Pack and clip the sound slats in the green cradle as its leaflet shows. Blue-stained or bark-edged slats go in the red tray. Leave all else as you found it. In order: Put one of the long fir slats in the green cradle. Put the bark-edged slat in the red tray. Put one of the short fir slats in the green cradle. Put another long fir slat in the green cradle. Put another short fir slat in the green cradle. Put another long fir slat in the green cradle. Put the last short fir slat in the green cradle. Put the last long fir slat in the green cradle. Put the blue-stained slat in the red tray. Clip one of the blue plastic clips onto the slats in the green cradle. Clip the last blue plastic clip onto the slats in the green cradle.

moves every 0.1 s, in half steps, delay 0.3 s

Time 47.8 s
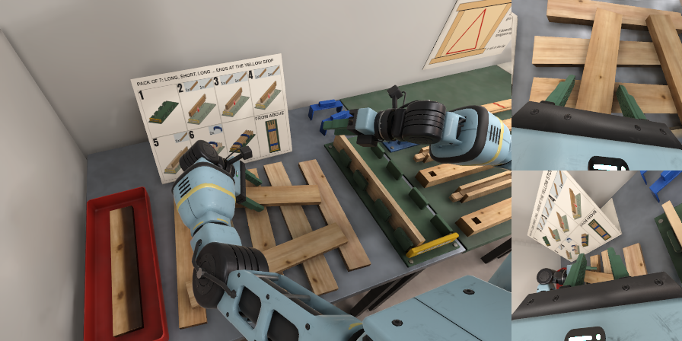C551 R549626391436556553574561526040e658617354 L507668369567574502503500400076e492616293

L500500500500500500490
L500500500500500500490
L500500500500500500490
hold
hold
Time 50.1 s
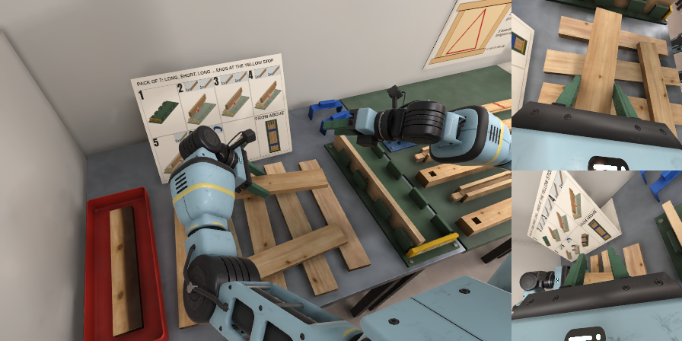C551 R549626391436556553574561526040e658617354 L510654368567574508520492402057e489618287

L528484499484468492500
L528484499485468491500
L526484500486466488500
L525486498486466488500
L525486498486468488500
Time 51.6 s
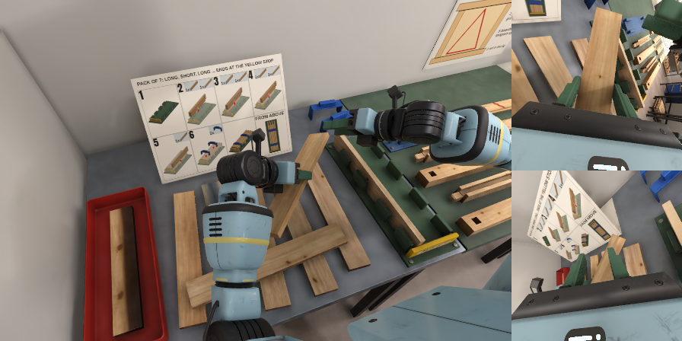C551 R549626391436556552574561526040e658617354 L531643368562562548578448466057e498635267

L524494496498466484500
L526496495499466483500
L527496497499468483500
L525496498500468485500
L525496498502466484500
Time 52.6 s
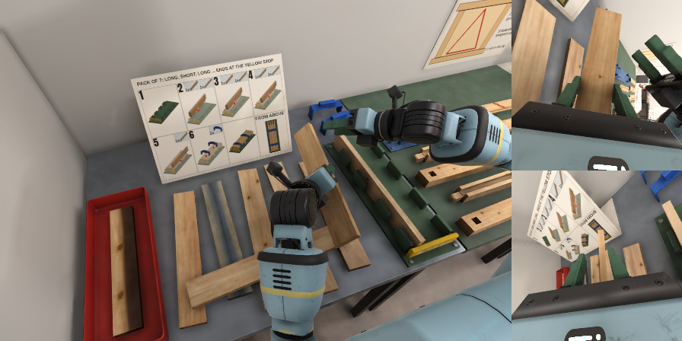C551 R549626391436556553574561526040e658617354 L544641366539547579563424515057e525648251

hold
hold
R487518499500500500496
R473536498500500500493
R468544496e471520482
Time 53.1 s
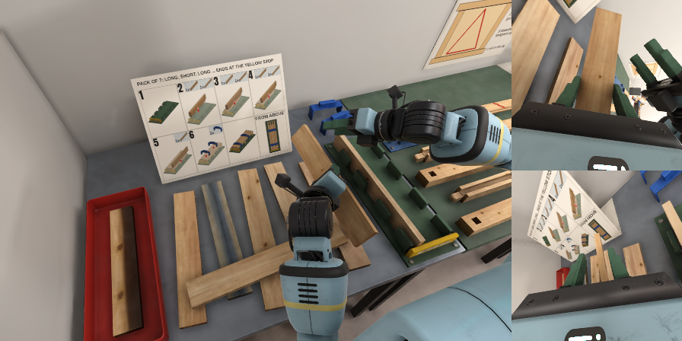C551 R549626391436556553575561526040e658617354 L546641366533545583558421519057e531648249

R470538495500500500497e473520481
R475536493 L500498500
R480528493
R488516496
hold
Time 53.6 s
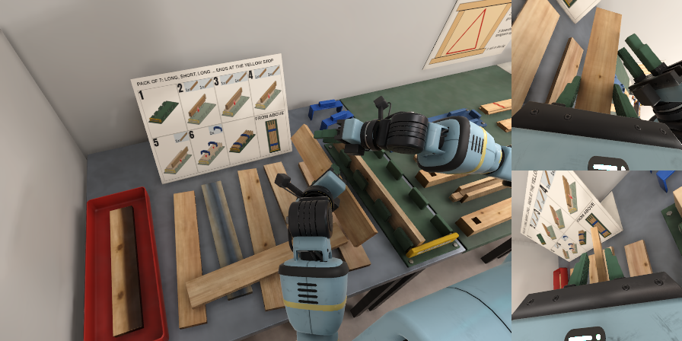C551 R542635390436556552575561526030e652621350 L546641366533545583558421519057e530648249

hold
R502500499500500500470
hold
hold
hold
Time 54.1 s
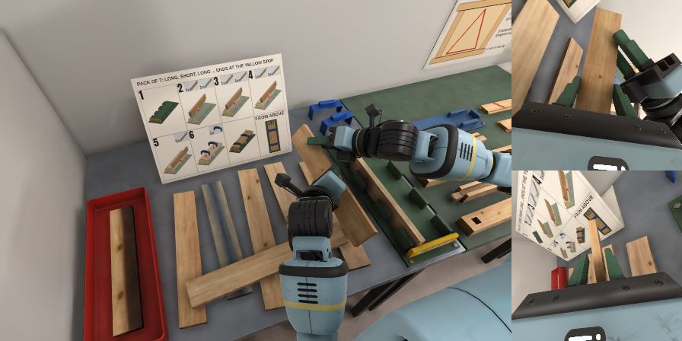C551 R540638390436556552575561526029e650622349 L546640366533545583558421519057e530648249

hold
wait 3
L500500500498500501527
hold
hold
hold
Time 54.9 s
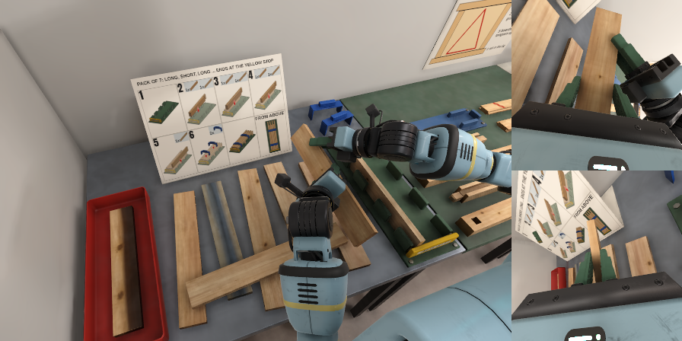C551 R540638390436556552575561526014e650622349 L546640366533545583558421519058e531648249

L503498501
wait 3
R503502501 L497496499
R523512508499502498500 L478484490503504501500
R548522517501502497500 L458472478504510505500
R574516521502500495500 L456484468505518513500
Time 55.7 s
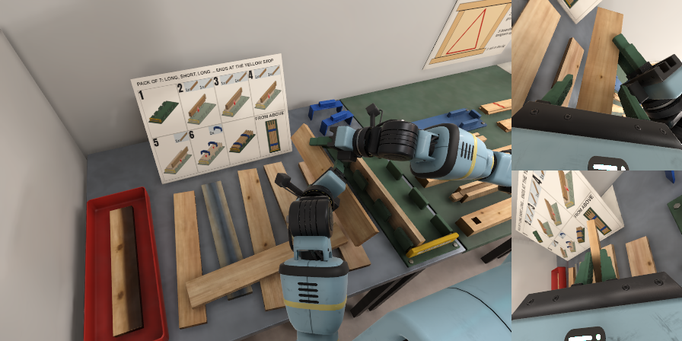C551 R541637390435556552574561526014e651622349 L545641366533546583558421520084e530648249

R593504524503500492500 L464500465505526517500e428484474
R600500525502498490500 L472510464506530519500
R600500525502498490500 L475514465509532520500
R600498525502500490500 L475514465509532520500
R599500524502500488500 L473514466507530521500
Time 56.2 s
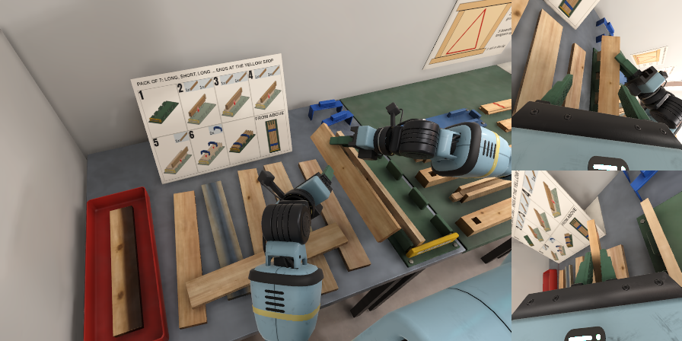C551 R561641395439558554578556528014e669620350 L536638358542546578570428505084e513645244

R597502524502500488500 L473514466507530521500
R591504527501500493500 L475514465508530518500
R580512525500500496500 L475512465508530518500
R565518520 L474514463507530521500
R536512513 L472514464507530521500
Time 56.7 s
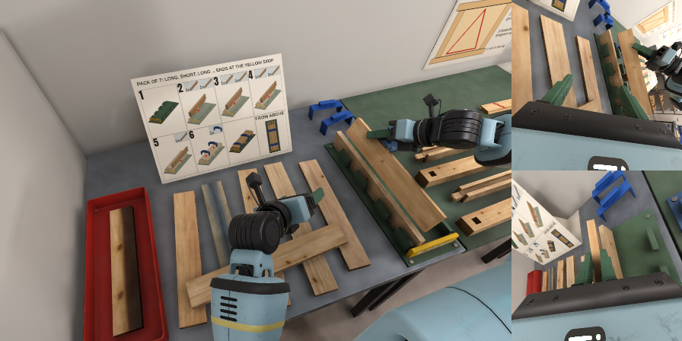C551 R587641402444562555582549529014e691612349 L529642349554550568580444478084e497637237

L472514464509532520500
R500500500 L472514464508532518500
L472516464506530519500
L473514466507530521500
L473514466507530521500
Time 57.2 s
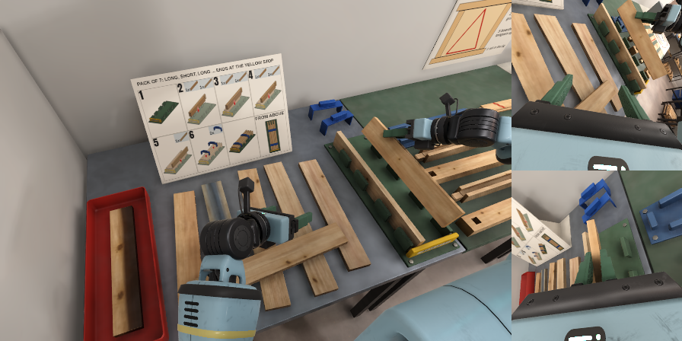C551 R596643405445562555583548529014e698609347 L521646339562556555578461451084e487629232

L472514464509530520500
R500500500 L469516463509530520497
L470516465507530521500
L470514465507530521500
L470514465507532521500
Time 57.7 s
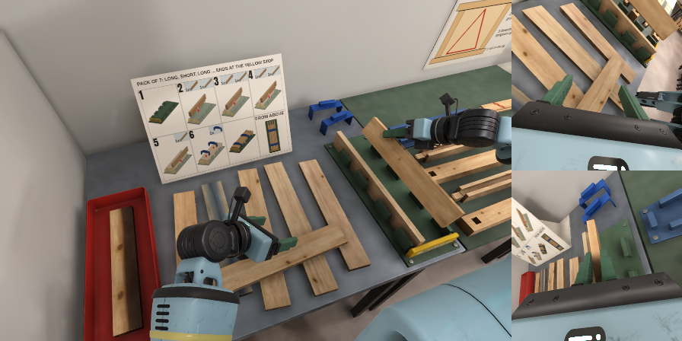C551 R596643404445562555583548529014e698609347 L513650329563565542567480429081e480622229

L470516465507532521500
L471516467506530519500
L473514468507528517500
L483508479505518511500
hold
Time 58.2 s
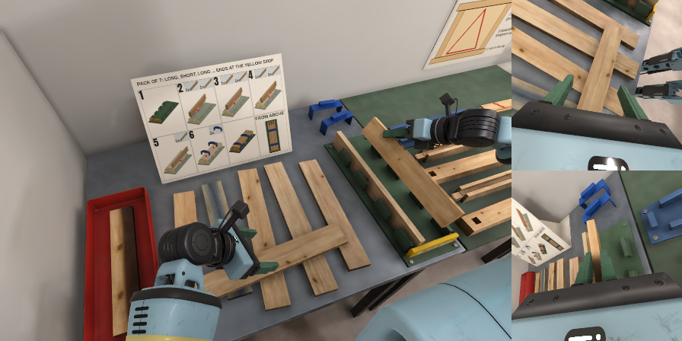C551 R596643405445562555583548529014e698609347 L505654320560575528546496411081e475616227

hold
hold
R487524495 L511518506
R474550489 L522538512500498500500
R468564485 L522548512
R469558487499500498500 L515544509500500500495
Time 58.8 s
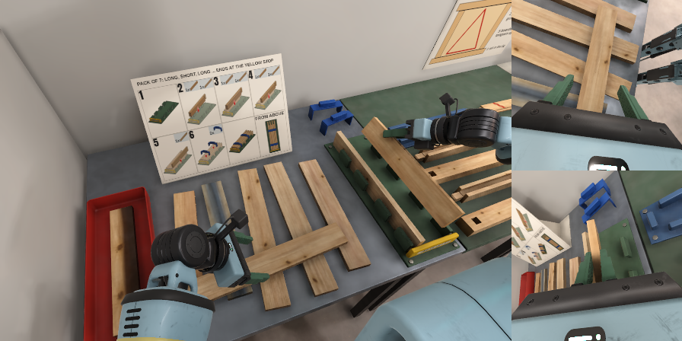C551 R595643405445562555583548529014e697610347 L503655318558577525539500408081e475615226

R471552488 L509540505
R476542489 L503534501500498500460
R485524489498502501500 L500520500500498500460
R491510489 L500508500500500500460
R497504488 L500504500499500503490
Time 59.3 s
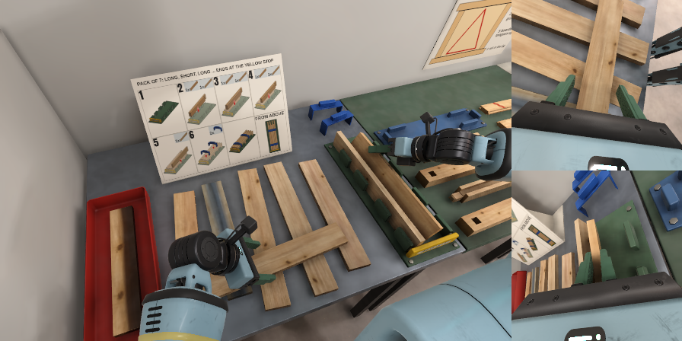C551 R587659401445563555583547530014e689619345 L508667320559577525539500408069e479620228

R499504487 L500504500499500503490
L500504500500500500490
R500504496496498500514
R499504498496498500511
R499502498
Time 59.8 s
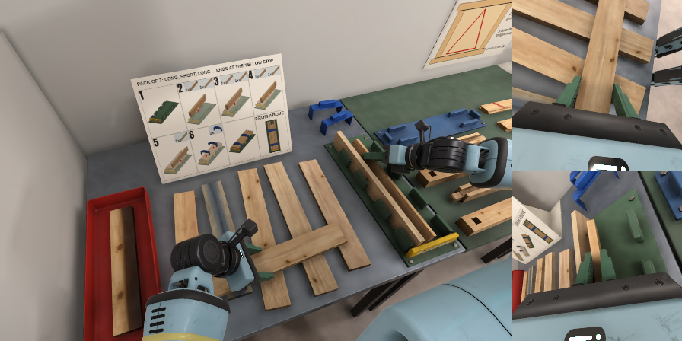C551 R586661399445563556583547529014e689620344 L508668320558577525540500408057e479620229

hold
L500500500
L500482500e499500498
L500460500
L500446500
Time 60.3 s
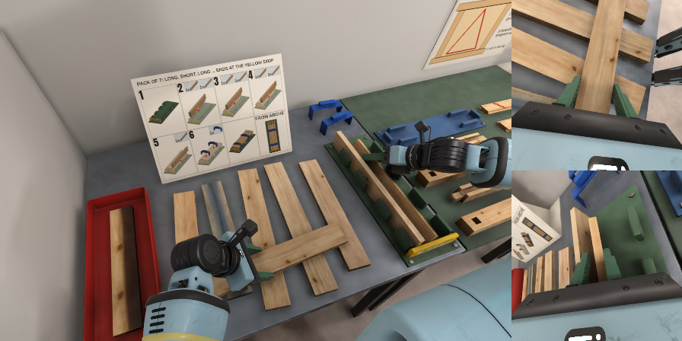C551 R586661399445564554583547529026e689619344 L508668320558577525540500408057e479620229

R500498500501500502500 L500448500
R500494500498500510500 L500468500
R497486499493500518500
R495484498493500518500
R492488497494500516500
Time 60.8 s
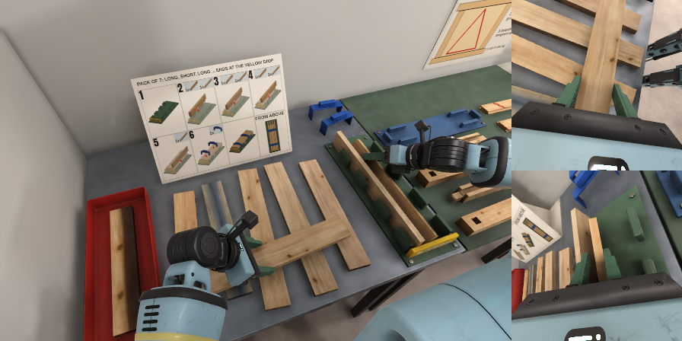C551 R586661399444563554582548529026e690620344 L508658320558577526540500408057e476617228

R490492496496500512500
R488490496498500510500
R492480497499500503500
R497470499501500493503e496494506
R496468495506500484503e488492512
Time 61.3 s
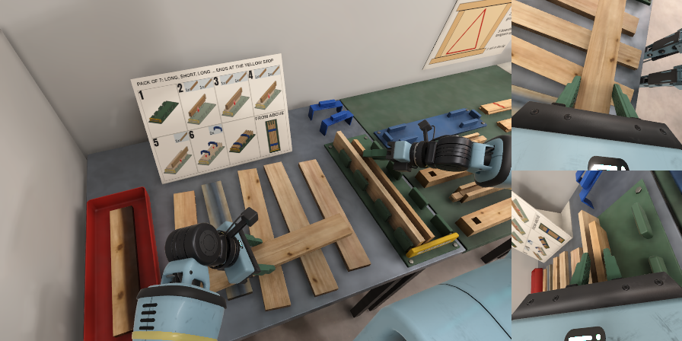C551 R584658398435557551575561526025e691620343 L508657320558577525540500408057e476617228

R492472490508500477503
R488476488508500473500
R483476485509500470503
R483476485511500469500 L500498500
R485476485512500467504
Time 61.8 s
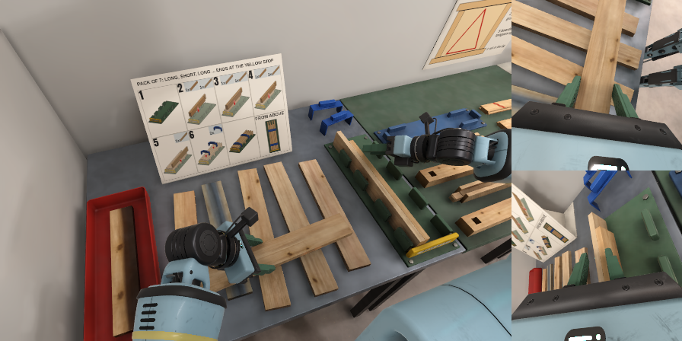C551 R582650397443562553581551528031e687618347 L508657320558577525540500408057e476617228

R484476483512500467500
R485474485511500469500
R488476486509500470500
R490480487507500475500
R493488494505500485500
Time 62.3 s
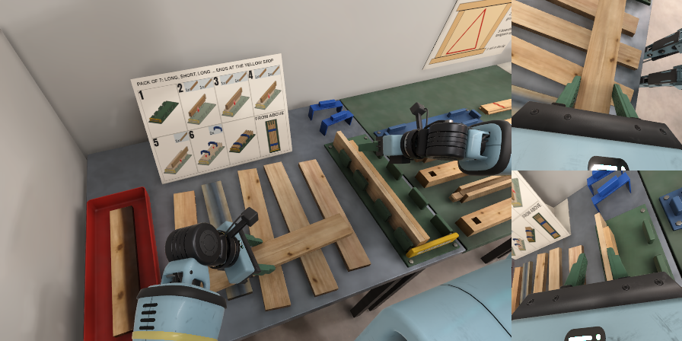C551 R578644392462570560592522533038e673615354 L508657320558577525540500408057e476617228

R497498499502500495503
hold
hold
hold
hold
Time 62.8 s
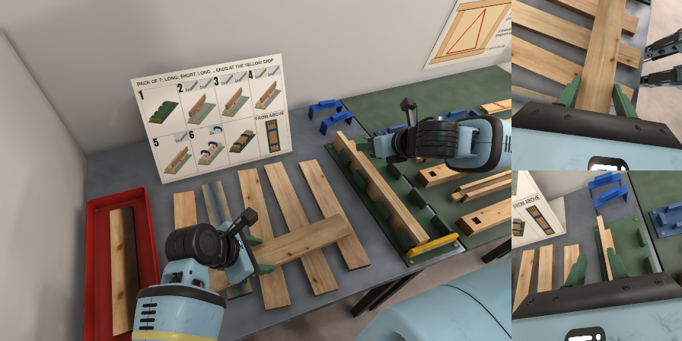C551 R576641391473572563594506533041e667613356 L508657320558577525540500408057e476617228

R483490501496500510500 L508492510494490496500
R463480500492500523500 L517484521489480494500
R452474500491502530500 L525480529486474493500
R448472500490502532500 L524478531485470491500
R445468499490500532500 L527478532486468486500
R446468501490500532500 L527478532486470486500
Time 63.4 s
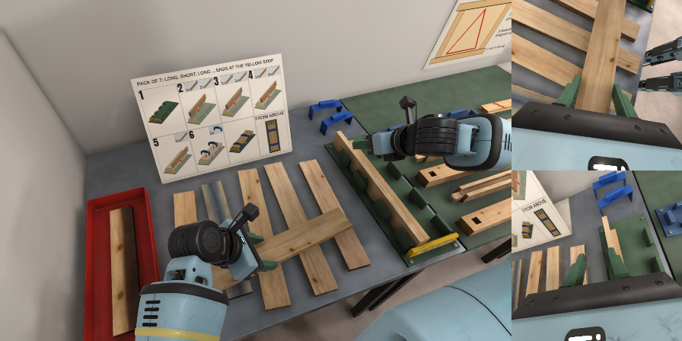C551 R571638391465571561593518533041e665614356 L510655323558577527549494413057e477619231

R446468501491500534500 L527480532486470486500
R448468500491500534500 L528482531488468486500e518524523
R452472500491500530500 L528482531489468483500e522526521
R459474500492500527500 L527482532489468483500e520522522
R476482499496500517500 L527482534489470485500e520520522
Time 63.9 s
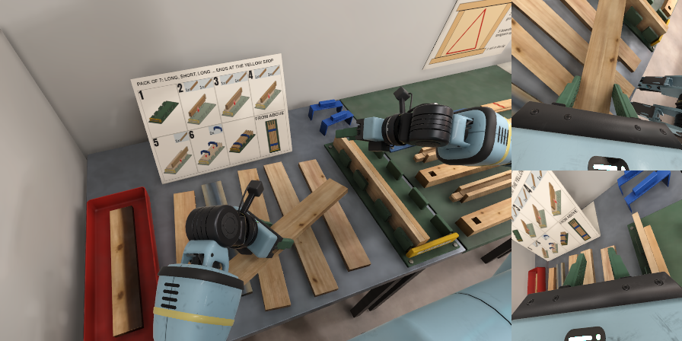C551 R556629391445563555583548529041e660617354 L517650332557575533570477433057e480624237

R491496499 L529486533491470484500e524522520
L528486531492468482500e527524517
L528488531492468482500e530526515
L527488534494468481500
L528488536494470481500
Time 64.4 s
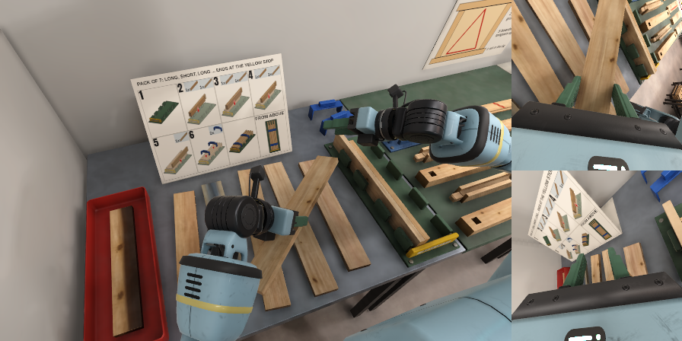C551 R549625391435556552574562526041e657618353 L525645341557570543582459459057e486630243

L529490533497470482500
L529490533499468481500
L529492533499468481500
L528494536499470481500
L528494536500470480500
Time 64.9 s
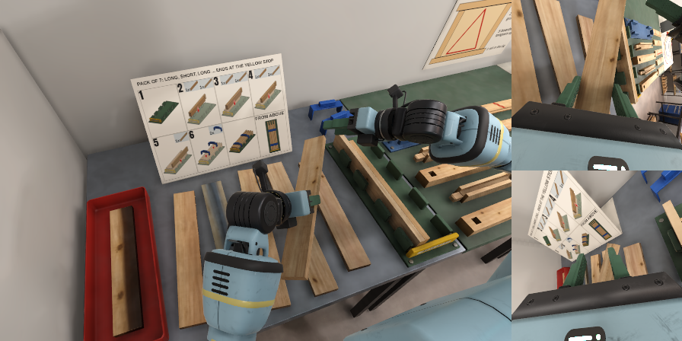C551 R549625391435556552574562526041e657618353 L533642350554563556581443486057e496637247

L528496536502468480500
L529496533503468481500
L529498533503470481500
L527498532504472483500
L521498528505476485500
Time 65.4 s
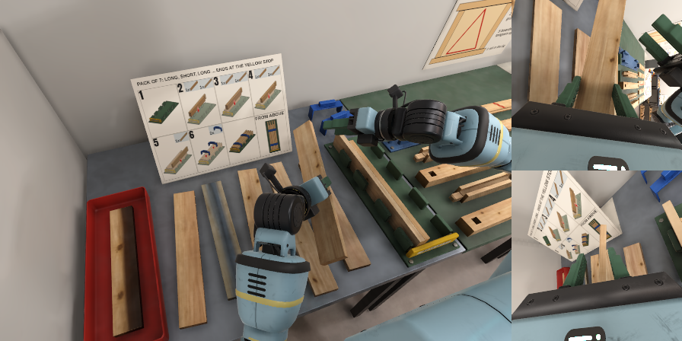C551 R549625391435556552574562526041e657618353 L540641359545554571570429509057e511644249

L511498515503486492500
hold
R500500500 L500500500
L500500500500500500500
hold
